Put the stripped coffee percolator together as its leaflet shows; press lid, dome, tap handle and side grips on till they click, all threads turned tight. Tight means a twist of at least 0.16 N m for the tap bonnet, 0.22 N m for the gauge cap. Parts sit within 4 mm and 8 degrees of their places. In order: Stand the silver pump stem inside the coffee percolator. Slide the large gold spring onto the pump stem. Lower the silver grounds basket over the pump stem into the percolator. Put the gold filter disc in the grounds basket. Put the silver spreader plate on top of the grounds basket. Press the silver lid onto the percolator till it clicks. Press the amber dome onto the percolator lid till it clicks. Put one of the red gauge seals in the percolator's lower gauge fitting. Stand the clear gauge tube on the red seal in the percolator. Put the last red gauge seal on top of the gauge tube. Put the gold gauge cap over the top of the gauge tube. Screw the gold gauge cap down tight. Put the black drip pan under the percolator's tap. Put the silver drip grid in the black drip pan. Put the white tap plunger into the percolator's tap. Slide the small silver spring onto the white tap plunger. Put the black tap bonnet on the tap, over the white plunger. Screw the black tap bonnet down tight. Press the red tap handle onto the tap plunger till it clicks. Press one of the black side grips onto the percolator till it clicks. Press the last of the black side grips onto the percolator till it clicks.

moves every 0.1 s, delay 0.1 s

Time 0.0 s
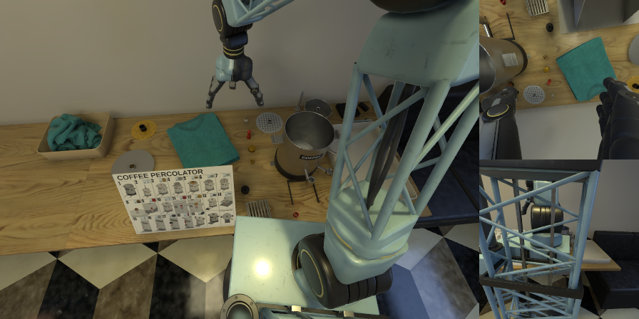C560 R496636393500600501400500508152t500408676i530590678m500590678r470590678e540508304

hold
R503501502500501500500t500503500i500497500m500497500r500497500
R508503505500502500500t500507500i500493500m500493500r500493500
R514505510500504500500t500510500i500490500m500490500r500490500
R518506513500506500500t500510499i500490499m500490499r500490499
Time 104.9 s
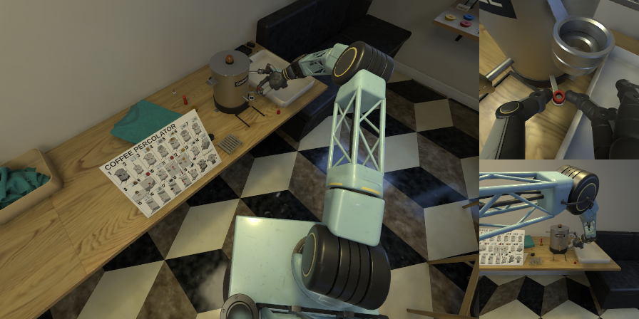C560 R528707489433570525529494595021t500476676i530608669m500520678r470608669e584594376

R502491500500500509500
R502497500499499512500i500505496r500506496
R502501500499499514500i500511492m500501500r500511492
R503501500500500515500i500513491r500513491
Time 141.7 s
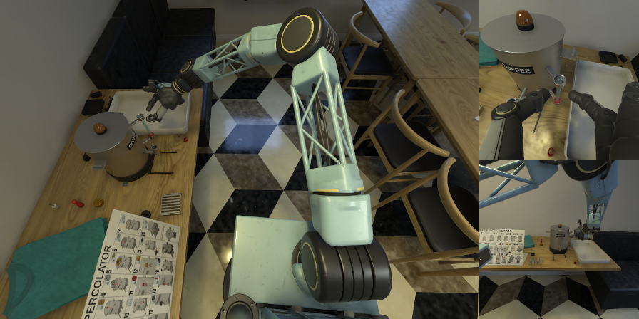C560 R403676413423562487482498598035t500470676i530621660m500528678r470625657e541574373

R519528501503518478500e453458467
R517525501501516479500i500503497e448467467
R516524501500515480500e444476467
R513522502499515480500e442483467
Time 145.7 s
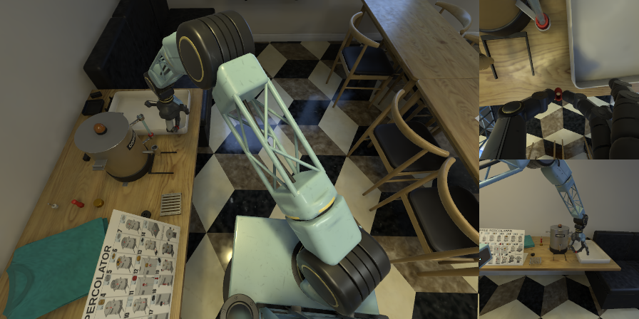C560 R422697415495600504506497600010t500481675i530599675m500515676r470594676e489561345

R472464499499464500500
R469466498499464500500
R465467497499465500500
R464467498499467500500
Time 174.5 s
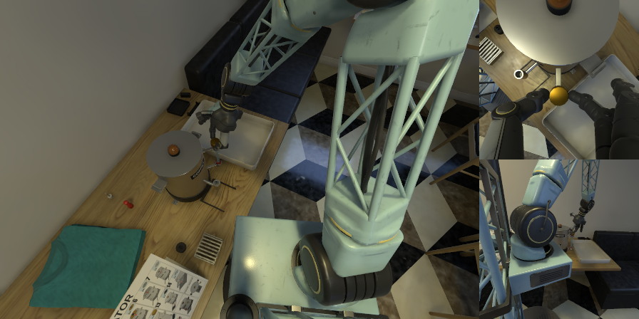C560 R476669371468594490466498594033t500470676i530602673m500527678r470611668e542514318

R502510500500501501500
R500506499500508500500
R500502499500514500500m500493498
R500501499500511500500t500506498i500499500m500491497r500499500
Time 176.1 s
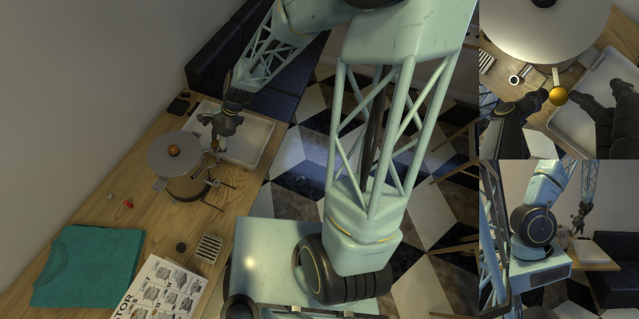C560 R476672371466594495479498598039t500467676i530600674m500530678r470607671e541515319

Rt500499500i500513492r500509494
R501500500500499500500i500516490r500512491
R501501500501496500500i500516489m500501500r500510493
R501502501501492500500i500513490r500513489
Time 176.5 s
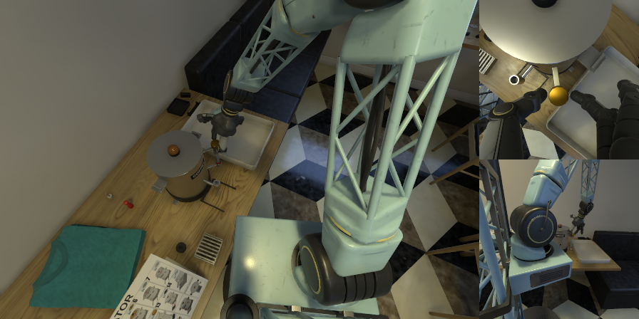C560 R477672371466594495478498598043t500465676i530613666m500532678r470612667e541515319

R500501501501489500500i500509493r500510492
R502500501501489500500i500506495r500509492
R509500503r500505496
R516500507500498500500r500505496
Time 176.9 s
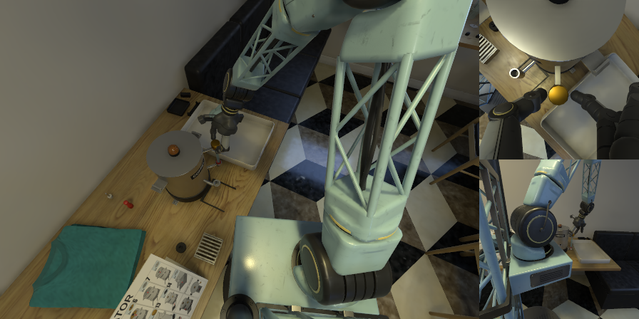C560 R477673371467594492466496594044t500465676i530624658m500532678r470620661e542516321

R512500517
R502500522r500502498
R492500511r500502498
R488500493
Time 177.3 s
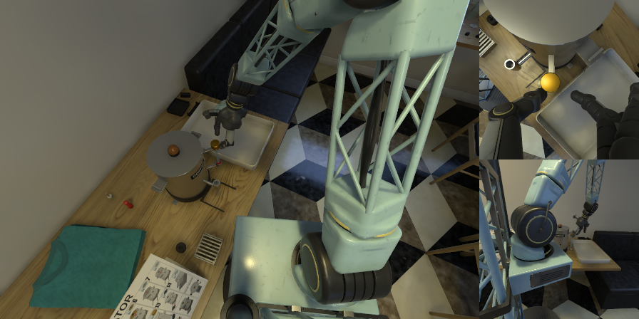C560 R480673378467594491464497593045t500464676i530624657m500532678r470623659e544517323

R481499485
R474500488
R473500497t500506499
R478500500
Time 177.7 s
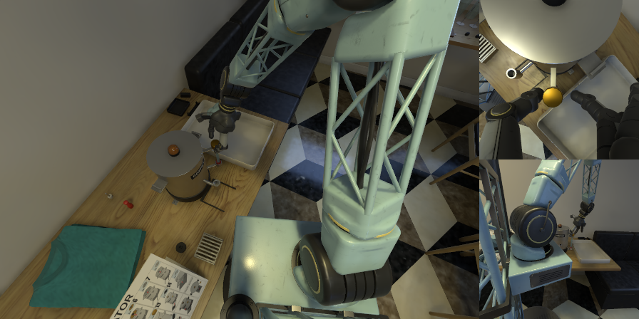C560 R474673373467594491464497593049t500460677i530624657m500532678r470623659e541517323

R495500484t500509498
R512500467t500509498
R519499475t500504499
R517499498t500499500
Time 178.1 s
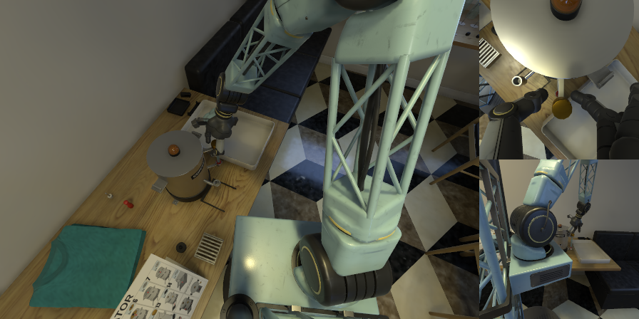C560 R473673366467594491464496593042t500468675i530624657m500533678r470623659e540516320

R517501513t500497501
R522500511m500494499
R524499502m500493498
R519500501m500491498
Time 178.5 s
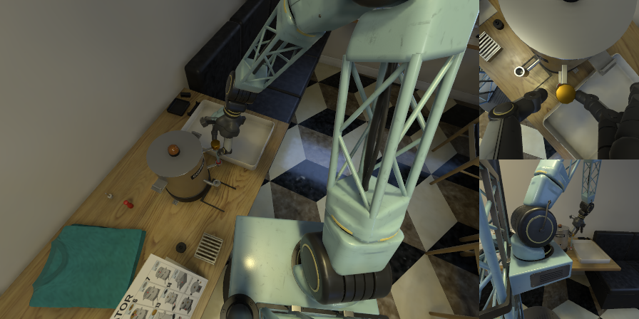C560 R480673369467594491464496593049t500466676i530624657m500539679r470623659e544515320

R505500518m500490498
R491500535m500490498
R484501525m500497500
R483501500m500502501
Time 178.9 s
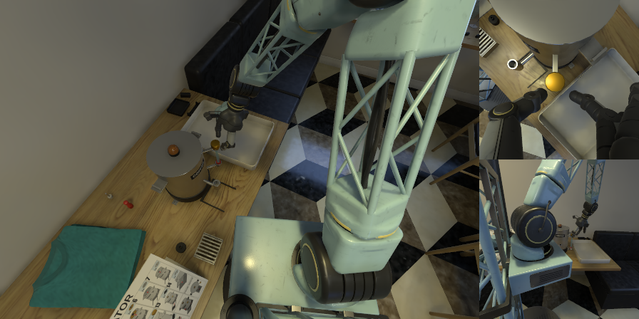C560 R482673376467594491465496593041t500466676i530624657m500530677r470623659e545517323

R481498486m500504501
R475500488
R473500498t500505499
R478500500t500508499
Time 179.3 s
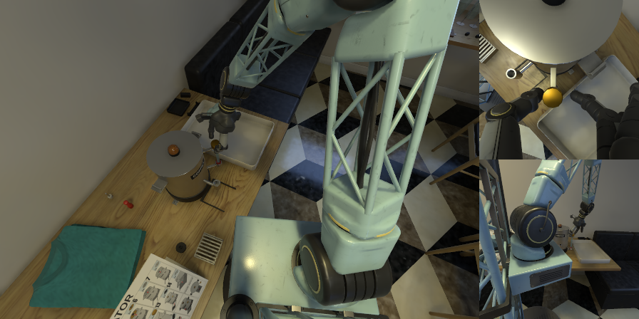C560 R474673373467594491464497593049t500460677i530624657m500532678r470623659e541517323

R495499484t500509498
R513500467t500509498
R520499475t500503499
R517500498t500499500
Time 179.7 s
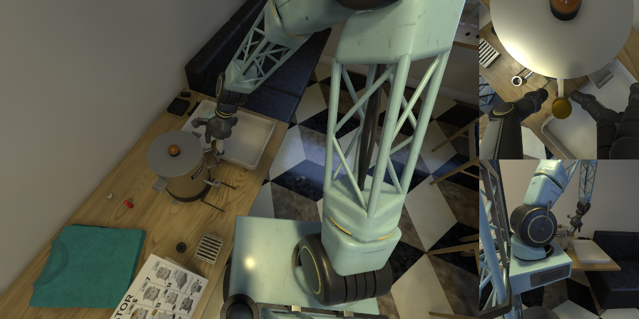C560 R473673366467594491464496593042t500468675i530624657m500533678r470623659e540516321

R517501513
R522500511t500498501m500494499
R524499502m500493499
R519500501m500491498
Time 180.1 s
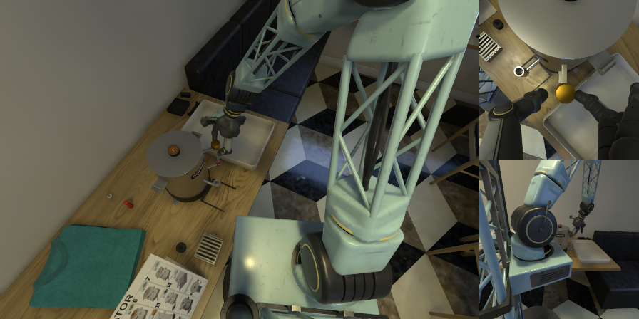C560 R480673369467594491464496593049t500466676i530624657m500538679r470623659e544515320

R505500518t500499500m500490498
R491499535m500491498e490511518
R484500525m500498500e487509513
R483501500m500502501e489502502
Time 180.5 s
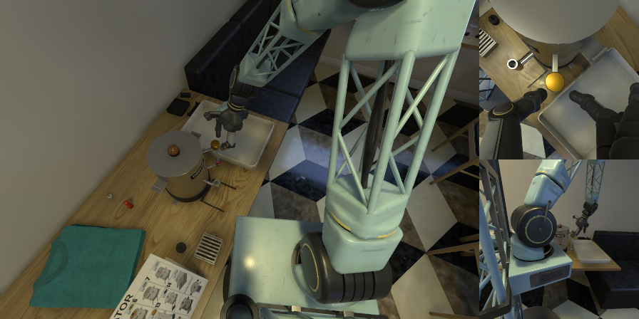C560 R481673377467594491464496593040t500465676i530624657m500529677r470623659e545517323

R481499486m500503501e491499496
R475500488t500504500e488500497
R474501498m500502500
R478500500t500508499
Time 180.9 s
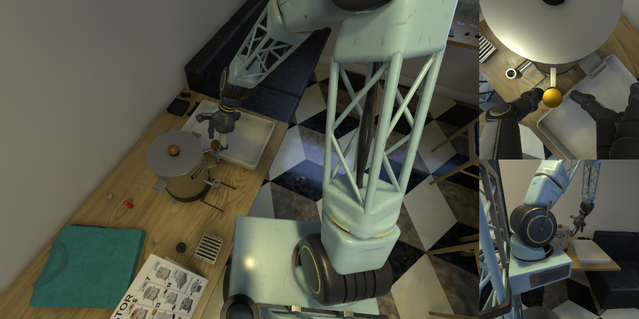C560 R475673374467594490464497593048t500460677i530624657m500531678r470623659e541517323

R495499483t500509499
R512500467t500509498
R520499475t500503499
R518500499t500499500
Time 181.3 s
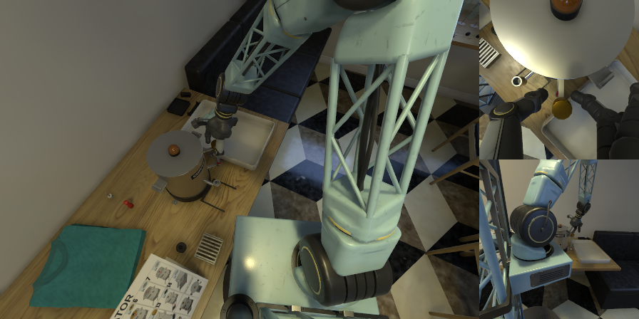C560 R473673366467594491465496593042t500468675i530624657m500533678r470623659e539516320

R517501513
R522500511m500494499
R524499502t500498500m500493498
R520500501m500491498
